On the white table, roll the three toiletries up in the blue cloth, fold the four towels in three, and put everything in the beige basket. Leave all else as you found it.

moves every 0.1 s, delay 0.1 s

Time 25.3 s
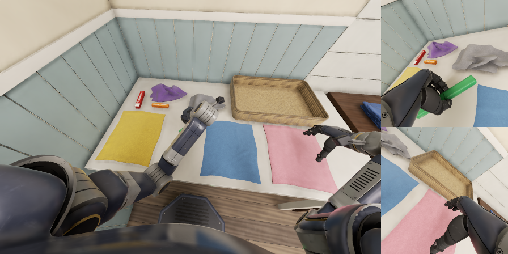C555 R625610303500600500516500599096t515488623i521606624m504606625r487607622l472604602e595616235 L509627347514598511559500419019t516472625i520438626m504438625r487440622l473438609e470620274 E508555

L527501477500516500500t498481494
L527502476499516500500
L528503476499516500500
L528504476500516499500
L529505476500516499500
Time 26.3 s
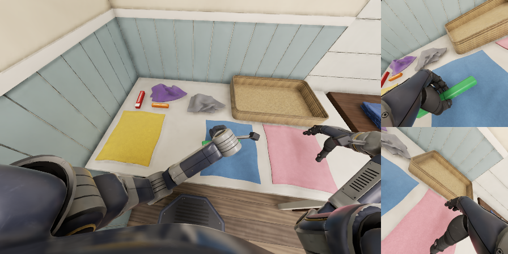C555 R625610303500600500516500599096t515488623i521606624m504606625r487607622l472604602e595616235 L544633319518598500498500400019t515472625i520438626m504438625r487439622l473438609e471623267 E508555

L519506484500509500500
L513504488500507499500
L506501494500504499500
L501500498
hold
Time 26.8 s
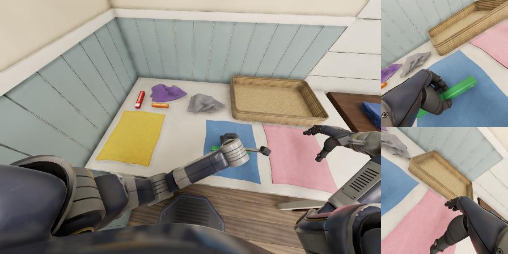C555 R625610303500600500516500599096t515488623i521606624m504606625r487607622l472604602e595616235 L552636312518598497485500401019t515472625i520438626m504438625r487439622l473438609e472622267 E508555

hold
hold
L499501499
L500504499
L500505499
L500504499t498482494m501503499r501504498
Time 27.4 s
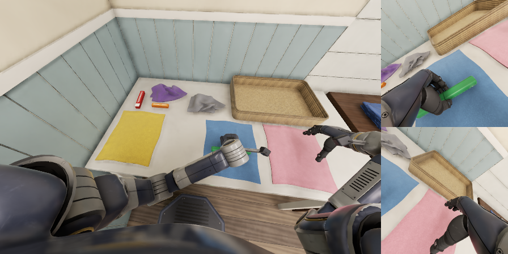C555 R625610303500600500516500599096t515488623i521606624m504606625r487607622l472604602e595616235 L552638312518598497485500401019t515472625i520438626m504438625r487439622l473438609e472622267 E508555

L500504499
L500505499
L500505500
L500505500
L500505499
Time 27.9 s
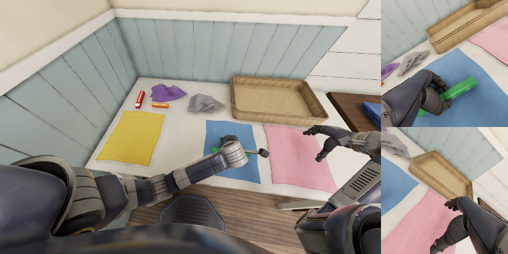C555 R625610303500600500516500599096t515488623i521606624m504606625r487607622l472604602e595616235 L553641312518598497485500401019t515472624i520439626m504438625r487439622l473438609e471623266 E508555

L500504499
L500504499
L499504500
L499502500
hold
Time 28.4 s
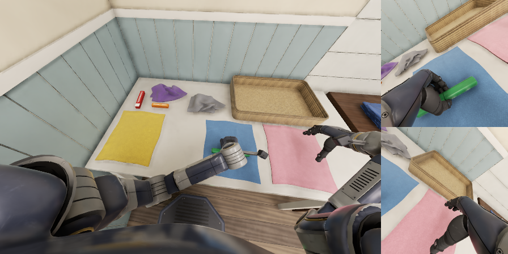C555 R625610303500600500516500599096t515488623i521606624m504606625r487607622l472604602e595616235 L553643312518598497485500401019t515472624i520439626m504438625r487439622l473438609e470623266 E508555

hold
L499499499500499501500t499489497i500507498m500502499r500502499
Lt500498500i500501500m500501500r500501500
L500498499t500501500i500499500m500499500r500499500l500499500
Lt500502500i500497500m500497500r500497500l500497500
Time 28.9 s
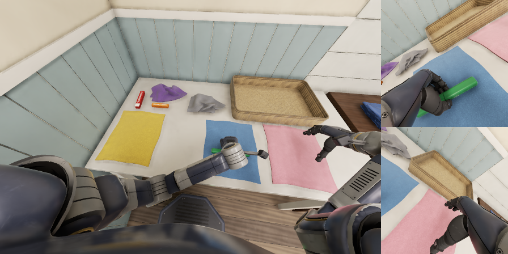C555 R625610303500600500516500599096t515488623i521606624m504606625r487607622l472604602e595616235 L553643312517599497486500401022t515474625i521438626m504438625r487438622l473438609e471623266 E508555

L499498499t500503500i500496500m500496500r500496500l500495500
Lt500505500i500492500m500493500r500491500l500491500
Lt500512499i500485499m500486500r500486500l500487500
Lt500509499r500487500l500488500
Lt500506500i500492500m500492500l500491500
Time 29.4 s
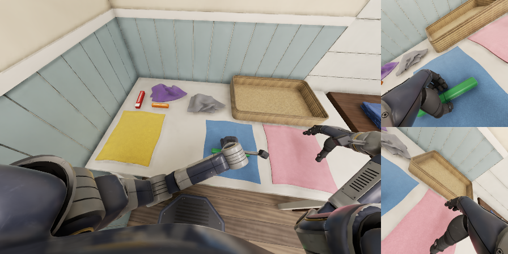C555 R625610303500600500516500599096t515488623i521606624m504606625r487607622l472604602e595616235 L553643312517599497486500401043t515483624i521425625m504426625r487426622l473425609e471623266 E508555

Lt500501500l500495500
hold
hold
hold
L499487499
L499475500
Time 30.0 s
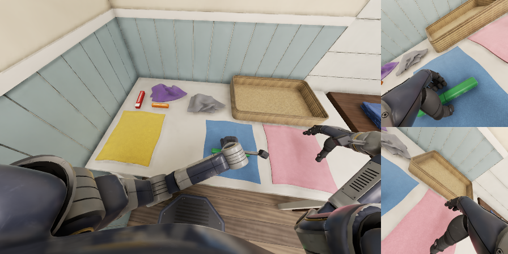C555 R625610303500600500516500599096t515488623i521606624m504606625r487607622l472604602e595616235 L553642312517599497486500401050t515486624i521420626m504421625r487421622l473418609e471623266 E508555

L499471500501499500500
L498472500501497499500
L494478503500493499500
L489484507500489499500
L484487511500488499500
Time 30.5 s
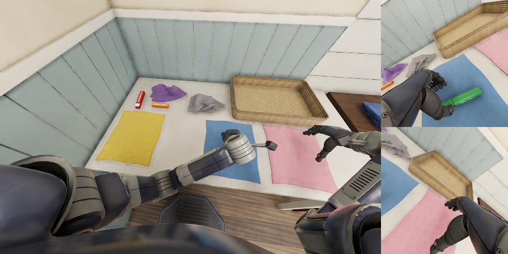C555 R625610303500600500516500599096t515488623i521606624m504606625r487607622l472604602e595616235 L551628314518598500497501400050t515486624i521420626m504421625r487421622l473418609e476620270 E508555

L479488514500488499500
L474489518500488499500
L470491521500487499500
L466491524501487499500
L464492526501488499500
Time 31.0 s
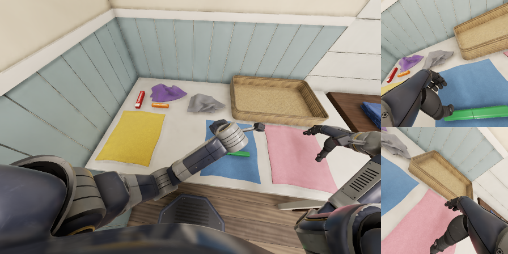C555 R625610303500600500516500599096t515488623i521606624m504606625r487607622l472604602e595616235 L539622324520598504518501402050t515486624i521420626m504421625r487421622l473418609e476620271 E508555

L462493528500488499500
L460493529500487499500
L458494530501487500500
L458495530501488500500
L458495529501488499500
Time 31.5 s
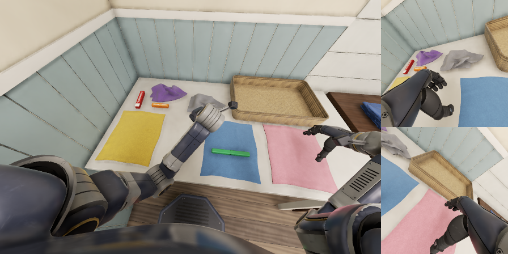C555 R625610303500600500516500599096t515488623i521606624m504606625r487607622l472604602e595616235 L517619341520598510541501409050t515486624i521420626m504421625r487421622l473418609e471620274 E508555

L458496529501487499500
L460497528500487499500
L462498526500488499500
L463499524501488499500
L464499523501488499500
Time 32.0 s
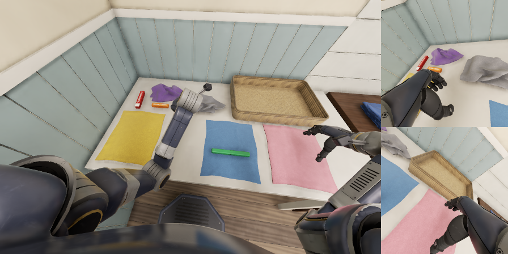C555 R625610303500600500516500599096t515488623i521606624m504606625r487607622l472604602e595616235 L493617359519597515564500423050t515486624i521420626m504421625r487421622l473418609e468619279 E508555

L465499522501489500500
L464500522502489500500
L462500522502489500500
L460500522501490500500
L459501522501490499500
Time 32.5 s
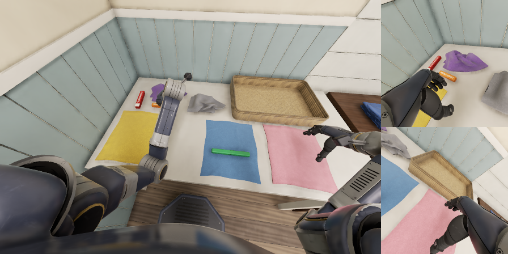C555 R625610303500600500516500599096t515488623i521606624m504606625r487607622l472604602e595616235 L473618372516597520578501438050t515486624i521420626m504421625r487421622l473418609e466616285 E508555

L459502522501489499500
L459501522501489500500e490492515
L460501521502490500500
L460502521502490500500
L461503521501489500500
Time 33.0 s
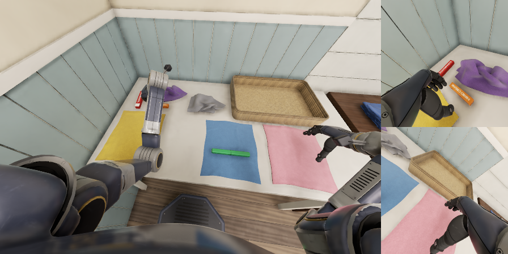C555 R625610303500600500516500599096t515488623i521606624m504606625r487607622l472604602e595616235 L453619384512596525588501453050t515486624i521420626m504421625r487421622l473418609e462613292 E508555

L462503521501489499500
L464503520502489499500
L466504519502489500500
L469505519501490500500
L472505518501490500500
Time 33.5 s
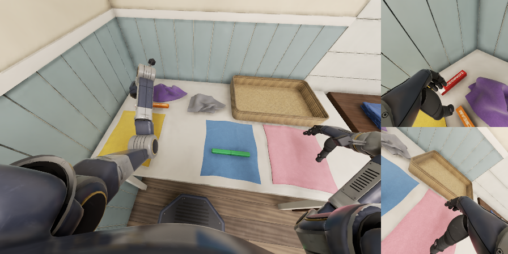C555 R625610303500600500516500599096t515488623i521606624m504606625r487607622l472604602e596616235 L433621396508596528596500473050t515486624i521420626m504421625r487421622l473418609e457606301 E508555

L474505517501489500500
L479506517501489500500
L482507516502490500500
L487513513501492500500
L491518511501494500500
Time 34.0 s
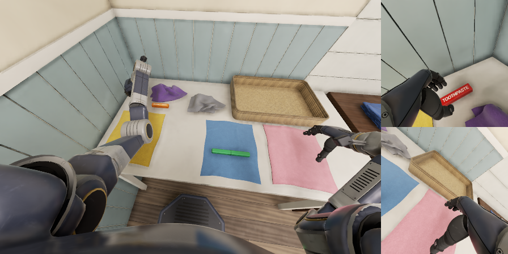C555 R625610303500600500516500599096t515488623i521606624m504606625r487607622l472604602e596616235 L420625406502595531600500492050t515486624i521420626m504421625r487421622l473418609e453595310 E508555

L494519508501496500500
L496516504
L498509501
hold
hold
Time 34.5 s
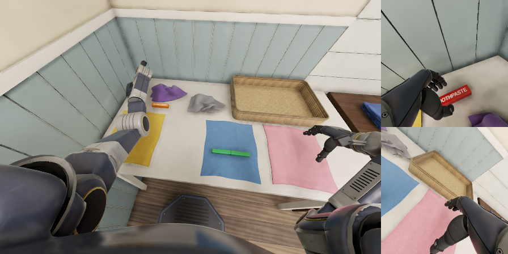C555 R625610303500600500516500599096t515488623i521606624m504606625r487607622l472604602e596616235 L418634410501595531600500497050t515486624i521420626m504421625r487421622l473418609e451589314 E508555

hold
hold
hold
L501499498
hold
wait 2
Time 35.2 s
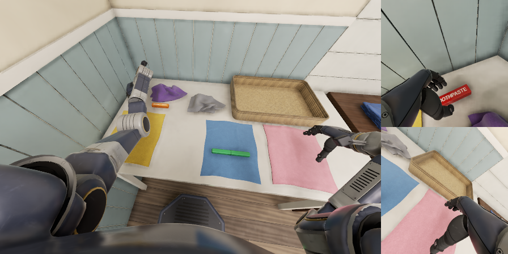C555 R625610303500600500516500599096t515488623i521606624m504606625r487607622l472604602e596616235 L419633410501595531600500497050t515486624i521420626m504421625r487421622l473418609e451589313 E508555

L499505499500499500500
L499511499
L499513498
L499513498500500500500
L499513498
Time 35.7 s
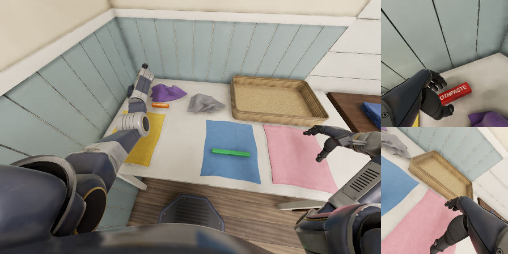C555 R625610303500600500516500599096t515488623i521606624m504606625r487607622l472604602e596616235 L419639410501595531600500497050t515486624i521420626m504421625r487421622l473418609e451589314 E508555

L499511498
L500506498
hold
L500499499
hold
Lt500495500i500504499m500504500r500504500l500504500
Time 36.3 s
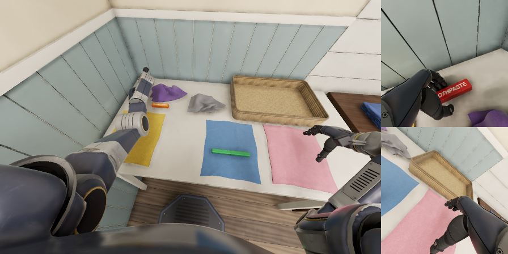C555 R625610303500600500516500599096t515488623i521606624m504606625r487607622l472604602e596616235 L418643410501595531600500497050t515486624i521420626m504421625r487421622l473418609e450588314 E508555

Lt500494500i500505499r500505500l500505500
L499498499i500505500m500505500r500505500l500505500
Lt500496500i500504500m500504500r500505500l500505500
Lt500497500i500504500m500504500r500505500l500505500
Lt500497500i500504500m500504500r500505500l500505500
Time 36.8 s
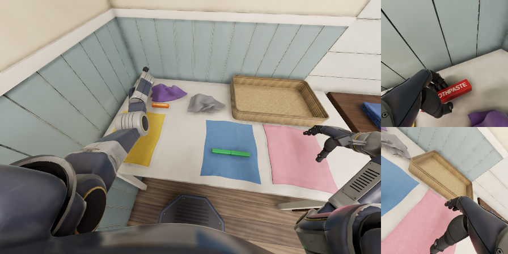C555 R625610303500600500516500599096t515488623i521606624m504606625r487607622l472604602e596616235 L418642410501595531600500497037t515479624i521427625m504427625r487428622l473426609e450588314 E508555

Lt500497500i500504500m500504500r500505500l500505500
Lt500496500i500504500m500504500r500505500l500505500
Li500504500m500504500r500506500l500505500
Lt500496500i500504500m500504500r500506500l500505500
Lt500501500i500504500m500504500r500501500l500505500
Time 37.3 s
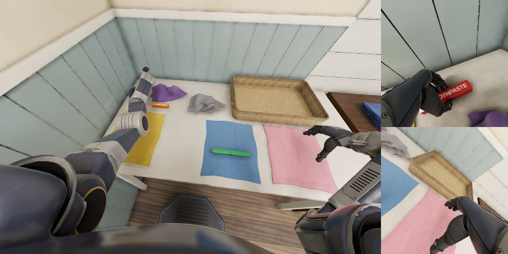C555 R625610303500600500516500599096t515488623i521606624m504606625r487607622l472604602e596616235 L418642410501595531600500497027t515475624i521433625m504433625r487435622l472434609e450588314 E508555

Li500504500m500504500l500505500
Lt500498500i500499500m500499500r500502499l500501500
Lt500490498i500501499m500500499
Lt501483497i500504499m500502499
Lt501482495i500509497m500504498r501503499
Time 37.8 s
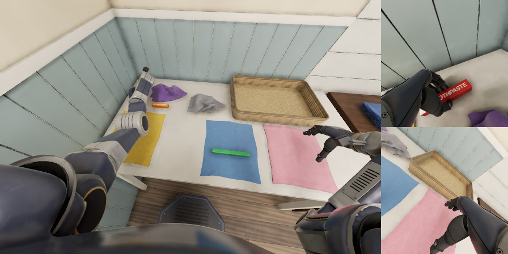C555 R625610303500600500516500599096t515488623i521606624m504606625r487607622l472604602e596616235 L418642410501595531600500497025t516474624i521434625m504435625r487437622l472437609e450588314 E508555

L500495498m500505499
L500490497499500500500i500511497m500506498l500501500
L500488497
L499488496t500484496
L499488496
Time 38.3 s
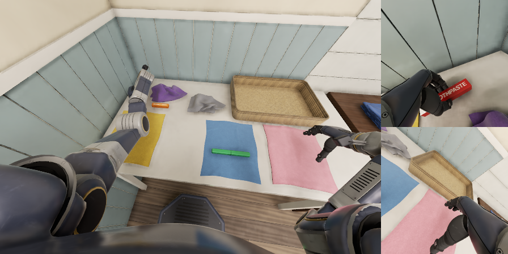C555 R625610303500600500516500599096t515488623i521606624m504606625r487607622l472604602e596616235 L418639409501595530600500497023t516473624i521435625m504436625r488437621l472438609e451589314 E508555

L500489497500501499500
L500493498
L499497498500500500500
hold
hold
L504490493501502500500
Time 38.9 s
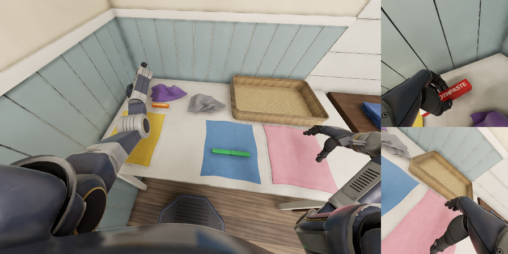C555 R625610303500600500516500599096t515488623i521606624m504606625r487607622l472604602e596616235 L418635408501595530600500497023t516473624i521435625m504436625r488437621l472438609e451590313 E508555

L510480485501505500500
L516475478500507500500
L520474475500509501500
L523482475500510500500
L526491476500511500500
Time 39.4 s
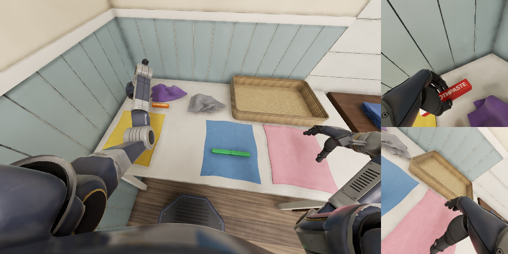C555 R625610303500600500516500599096t515488623i521606624m504606625r487607622l472604602e596616235 L425625400504595531599500487023t516473624i521435625m504436625r488437621l472438609e455601305 E508555

L529495477500512500500
L532496477500512500500
L534497477500512500500t499483495
L535497478499512500500
L536497478499512500500
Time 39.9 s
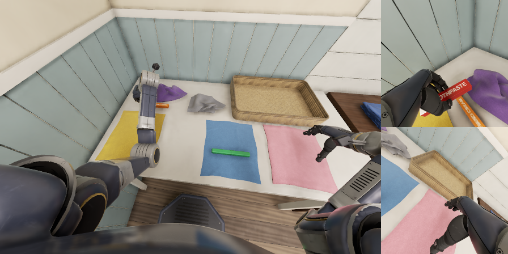C555 R625610303500600500516500599096t515488623i521606624m504606625r487607622l472604602e596616235 L442622387510595530594501465023t516473624i521435625m504436625r488437621l472438609e459612293 E508555

L538497478500513499500
L539498478500512499500
L540498479500512500500
L540498479499512500500
L540498478499512500500
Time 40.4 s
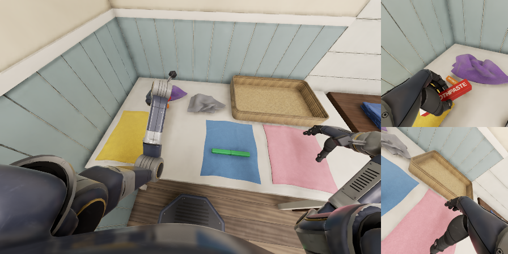C555 R625610303500600500516500599096t515488623i521606624m504606625r487607622l472604602e596616235 L467620374517595526581501442023t516473624i521435625m504436625r488437621l472438609e463618282 E508555

L539499478500512500500
L539499478500512500500
L538499478500512499500
L537499478500513499500
L536500477500513500500
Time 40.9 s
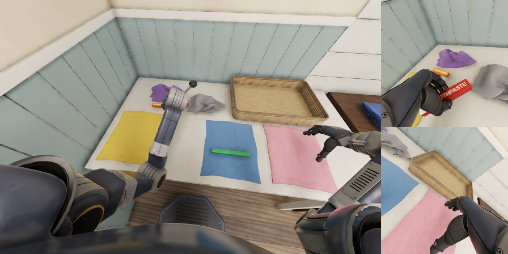C555 R625610303500600500516500599096t515488623i521606624m504606625r487607622l472604602e595616235 L487620363522595522568501426023t516473624i521435625m504436625r488437621l472438609e465621277 E508555

L537501475500513500500
L538501473499514500500
L539502472499514500500
L540503471500514499500
L540503471500514499500
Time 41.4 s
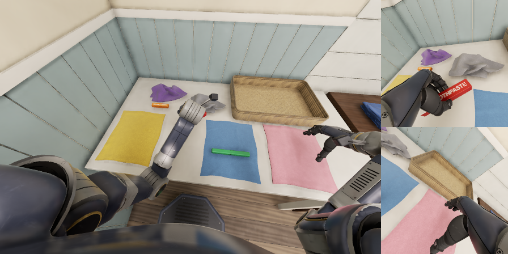C555 R625610303500600500516500599096t515488623i521606624m504606625r487607622l472604602e595616235 L509621348527595514546501411023t516473624i521435625m504436625r488437621l472438609e466622272 E508555

L540504471500514500500
L539505472500514500500
L538507473500514500500
L537507474500514499500
L534508476500514499500
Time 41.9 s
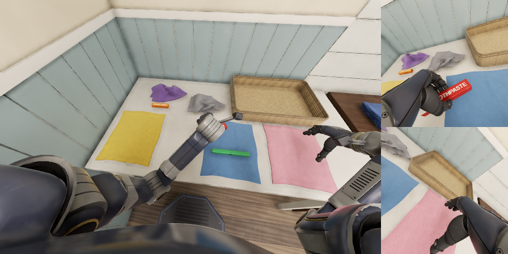C555 R625610303500600500516500599096t515488623i521606624m504606625r487607622l472604602e595616235 L531624332529595507520501402023t516473624i521435625m504436625r488437621l472438609e468623269 E508555

L531509479499514500500
L529510482500514500500
L526511486500514499500
L520514490500511499500
L515515494500507500500
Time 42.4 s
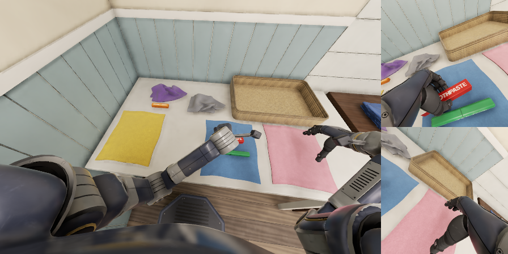C555 R625610303500600500516500599096t515488623i521606624m504606625r487607622l472604602e595616235 L549630321530595498493500400023t516473624i521435625m504436625r488437621l472438609e470623268 E508555

L510517496500504500500
L506516498
L501510498
L499502499
L499500499
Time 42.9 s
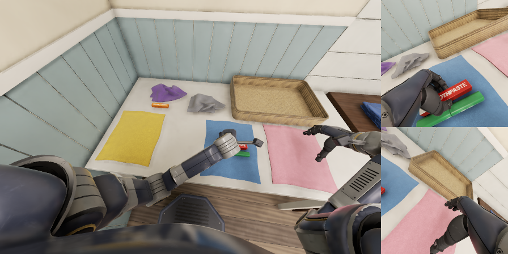C555 R625610303500600500516500599096t515488623i521606624m504606625r487607622l472604602e595616235 L555638319530595496486500401023t516473624i521435625m504436625r488437621l472438609e469623267 E508555

hold
hold
hold
L498499500
hold
hold
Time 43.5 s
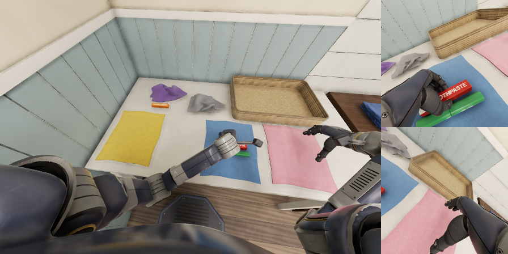C555 R625610303500600500516500599096t515488623i521606624m504606625r487607622l472604602e595616235 L555638319530595496486500401023t516473624i521435625m504436625r488437621l472438609e469623267 E508555

hold
L499501499
L499503498
L499505498500500499500
L499504498
L499499499
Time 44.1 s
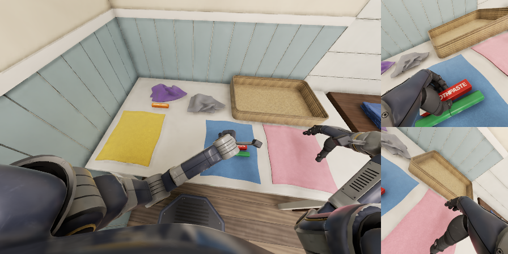C555 R625610303500600500516500599096t515488623i521606624m504606625r487607622l472604602e595616235 L555639319531595496486500401023t516473624i521435625m504436625r488437621l472438609e469623266 E508555

L499499500
hold
hold
hold
hold
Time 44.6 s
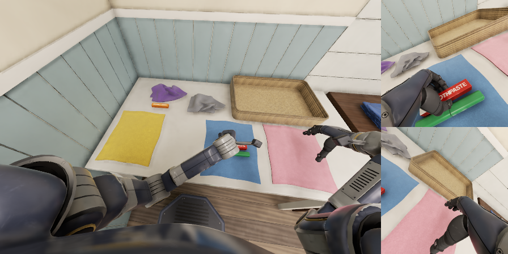C555 R625610303500600500516500599096t515488623i521606624m504606625r487607622l472604602e595616235 L554639319531595496486500401023t516473624i521435625m504436625r488437621l472438609e468623266 E508555

Li499509498m501504499r500502500
Lt499492498i500504499m500502499r500501500
Lt500501500i501500500m499500500r500500499
L499498499t500502500i500499500m500499500r500499500l500498500
Lt500503500i500497500m500497500r500497500l500496500
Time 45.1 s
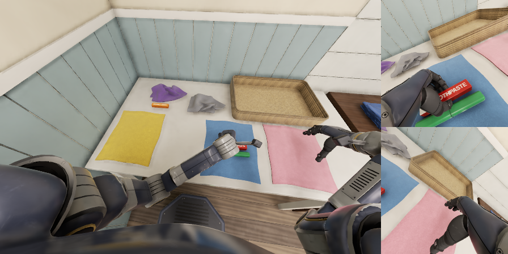C555 R625610303500600500516500599096t515488623i521606624m504606625r487607622l472604602e595616235 L554639319531595496486500401026t516476624i521434625m504435625r488436621l472438609e468623266 E508555

L499499499500500500500t500503500i500496500m500496500r500496500l500495500
Lt500507500i500492500m500491500r500490500l500487500
Lt500505500r500490500
Ll500491500
Li500498500m500498500
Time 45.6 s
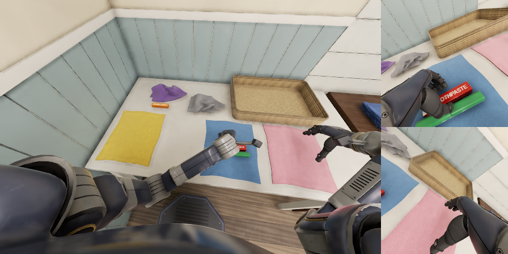C555 R625610303500600500516500599096t515488623i521606624m504606625r487607622l472604602e595616235 L554639319531595496486500401041t516482624i521426625m504426625r487426622l472424609e469623266 E508555

hold
Lt499500500
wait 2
L499486500
L499474500
L499472499500500501500
L498477500500500502500
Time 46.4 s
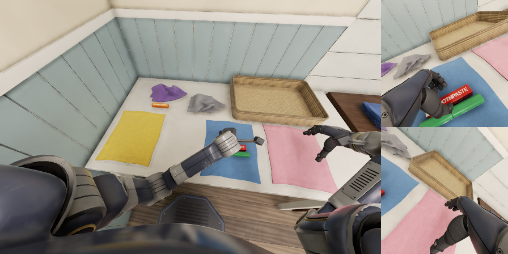C555 R625610303500600500516500599096t515488623i521606624m504606625r487607622l472604602e595616235 L554633319531595496487500401042t515482624i521425625m504425625r487424621l472422609e470622268 E508555

L493484505500500502500
L486490509500500503500
L479493513501500503500
L474494518501500503500
L469495521500500503500
